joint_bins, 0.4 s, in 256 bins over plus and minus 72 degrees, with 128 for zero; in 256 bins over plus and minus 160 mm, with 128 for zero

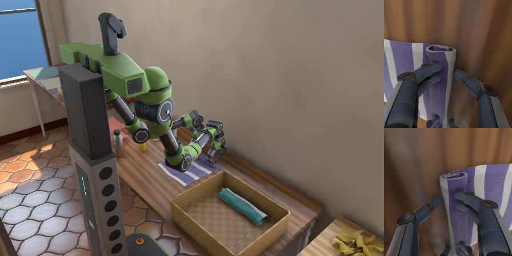R joints -15 19 82 -7 -77 -164, 573 -89 823, -27 0 -96, -96 0 27, 24, tips 0 -20 145, 12 20 147, -12 21 147. L joints -18 19 81 -8 -78 -162, 569 68 823, -27 0 -96, 96 0 -27, 24, tips 0 20 145, 12 -20 146, -12 -21 147. Torso joints 629. Base. Camera -565 -1195 1920, 58 66 -48, 76 -65 1

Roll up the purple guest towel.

128 127 129 129 127 128 22 128 132 128 128 125 128 128 124 128 128 128 129 128 127 128 24 128 124 128 128 131 128 128 131 128 128 128 128 128
